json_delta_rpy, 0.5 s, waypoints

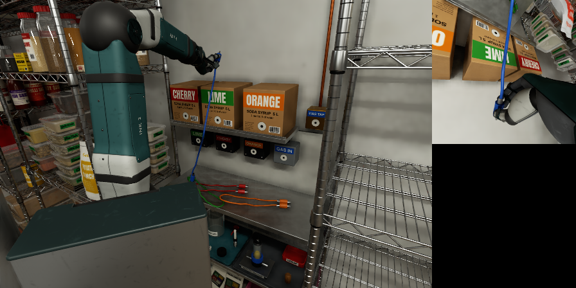R 575 -345 1477, 53 -81 25, 69 24 -68, 15, tips 15 32 124, 24 64 126, 6 59 126. Base. Camera -401 -64 1513, 90 -24 -37, -28 -96 -4

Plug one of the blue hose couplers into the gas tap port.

{"arm": {"position": {"x": -0.1, "y": -0.1, "z": 0.2}, "rotation": {"roll": 0.0, "pitch": 0.0, "yaw": 0.1}, "grip": 0.00, "thumb": {"thumb_x": 2.7, "thumb_y": 20.8, "thumb_z": -7.0}, "index": {"index_x": -2.0, "index_y": -12.7, "index_z": -4.1}, "middle": {"middle_x": 0.0, "middle_y": -7.7, "middle_z": -3.6}}, "base": {"forward": 0.1, "left": 0.0, "turn_left": 0.0}}
